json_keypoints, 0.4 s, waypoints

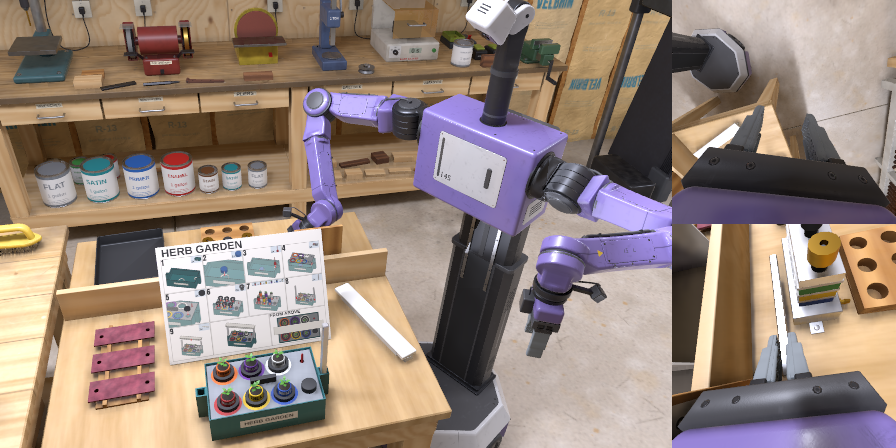R 443 -392 58, 60 -34 -72, -49 -87 0, 13. L 431 385 313, 0 0 -100, 85 53 0, 54. Base. Camera 1295 637 1152, -59 -56 -59, -71 71 4
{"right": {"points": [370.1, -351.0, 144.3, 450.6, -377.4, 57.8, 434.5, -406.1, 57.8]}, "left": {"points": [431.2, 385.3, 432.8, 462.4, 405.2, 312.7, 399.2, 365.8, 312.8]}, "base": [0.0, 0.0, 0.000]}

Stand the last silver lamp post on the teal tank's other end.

{"right": {"points": [383.5, -395.1, 271.3, 438.4, -394.5, 163.7, 433.1, -420.1, 164.1]}, "left": {"points": [431.0, 385.7, 433.4, 462.3, 404.8, 313.2, 398.8, 366.1, 313.5]}, "base": [0.1, 0.0, 0.000]}
